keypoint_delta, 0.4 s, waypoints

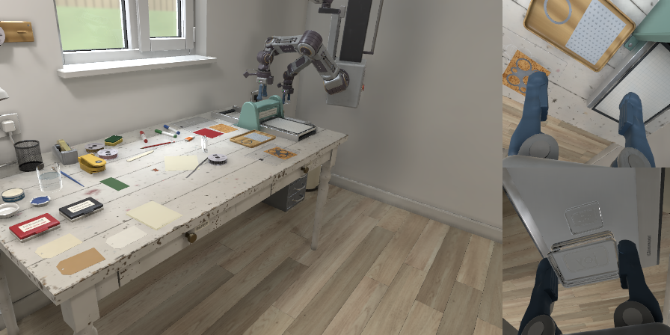R 281 583 2496, 0 100 0, 61 0 79, 59. L 76 381 1713, 0 100 0, 32 0 95, 72. Base. Camera 743, 2 41 91, 100 -6 0

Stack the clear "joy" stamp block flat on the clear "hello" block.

R498544498506499508494499493 B500500500
